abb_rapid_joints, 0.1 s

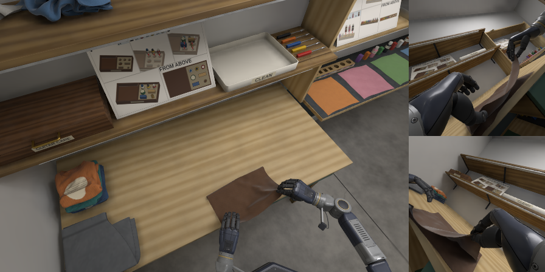R joints -8 -4 20 83 97 -51 -102, 504 -119 96, 60 48 -64, 51 39 77, 0, tips 15 42 125, 22 50 126, 6 50 125, -13 47 122, -27 49 109. L joints 49 -5 -27 68 108 -65 -122, 482 123 52, 67 -52 -53, -42 33 -85, 54, tips 15 -12 124, 21 -81 125, 4 -81 125, -13 -81 122, -27 -84 109. Torso joints 677. Base. Camera 338 322 1063, 50 -22 -84, -42 -91 -1
T_ROB_R: MoveAbsJ [-7.9,-4.2,20.2,82.8,97.2,-50.8,-101.7], vmax, fine, tool0;
T_ROB_R: g_MoveTo 0.0;
T_ROB_R: Set_thumb [15.2,42.3,124.9];
T_ROB_R: Set_index [21.6,50.2,125.6];
T_ROB_R: Set_middle [6.4,49.8,125.4];
T_ROB_R: Set_ring [-12.5,47.1,122.0];
T_ROB_R: Set_little [-27.1,49.3,109.5];
T_ROB_L: MoveAbsJ [48.6,-4.9,-27.4,68.1,107.7,-64.6,-122.3], vmax, fine, tool0;
T_ROB_L: g_MoveTo 54.0;
T_ROB_L: Set_thumb [15.3,-11.8,124.0];
T_ROB_L: Set_index [21.0,-80.7,125.1];
T_ROB_L: Set_middle [4.4,-80.9,125.1];
T_ROB_L: Set_ring [-12.8,-81.2,121.8];
T_ROB_L: Set_little [-27.4,-84.0,109.4];
Set_torso [677.2];
Set_base [0.0,0.0,0.0];

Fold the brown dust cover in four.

T_ROB_R: Set_thumb [19.9,81.2,102.9];
T_ROB_R: Set_index [18.3,27.2,113.9];
T_ROB_R: Set_middle [4.9,39.0,119.0];
T_ROB_R: Set_ring [-12.5,47.0,122.0];
T_ROB_R: Set_little [-27.0,49.2,109.5];
T_ROB_L: MoveAbsJ [49.2,-4.4,-26.4,67.8,106.9,-66.0,-121.6], vmax, fine, tool0;
T_ROB_L: g_MoveTo 53.8;
T_ROB_L: Set_thumb [15.3,-11.9,124.1];
T_ROB_L: Set_index [20.9,-80.9,125.1];
T_ROB_L: Set_middle [4.4,-80.9,125.0];
T_ROB_L: Set_ring [-12.8,-81.4,121.8];
T_ROB_L: Set_little [-27.4,-83.5,109.4];
Set_base [-0.1,0.1,0.0];
